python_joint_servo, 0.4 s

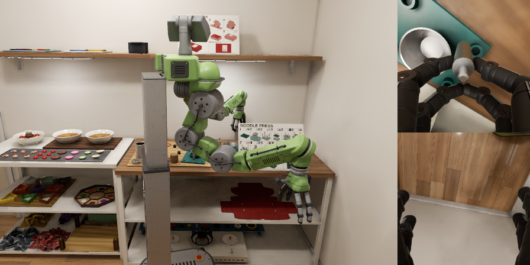R joints 37 -26 79 63 114 155 -14, 379 -423 926, 0 0 -100, 0 100 0, 126, tips 18 -74 147, 18 74 147, -18 74 147, -18 -74 147. L joints 39 43 16 50 126 140 -69, 531 559 934, -1 0 -100, 92 39 -1, 17, tips 18 16 146, 18 -17 146, -18 -5 142, -18 5 142. Torso joints 717. Base. Camera -201 -1240 1522, 22 93 -30, 97 -23 1
right.servo_j([0.650, -0.451, 1.370, 1.098, 1.981, 2.714, -0.240])
right.gripper.move(0.126)
right.move_thumb(0.018, -0.074, 0.147)
right.move_index(0.018, 0.074, 0.147)
right.move_middle(-0.018, 0.074, 0.147)
right.move_ring(-0.018, -0.074, 0.147)
left.servo_j([0.674, 0.750, 0.275, 0.868, 2.197, 2.441, -1.213])
left.gripper.move(0.017)
left.move_thumb(0.018, 0.016, 0.146)
left.move_index(0.018, -0.017, 0.146)
left.move_middle(-0.018, -0.005, 0.142)
left.move_ring(-0.018, 0.005, 0.142)
torso.move(0.717)
base.move(0.000, 0.000, 0.000)

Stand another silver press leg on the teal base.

right.servo_j([0.652, -0.454, 1.372, 1.100, 1.982, 2.714, -0.242])
left.servo_j([0.628, 0.876, 0.118, 0.791, 2.348, 2.228, -1.028])
left.gripper.move(0.002)
left.move_thumb(0.018, -0.012, 0.131)
left.move_index(0.018, 0.021, 0.124)
left.move_middle(-0.018, 0.020, 0.126)
left.move_ring(-0.018, -0.019, 0.127)
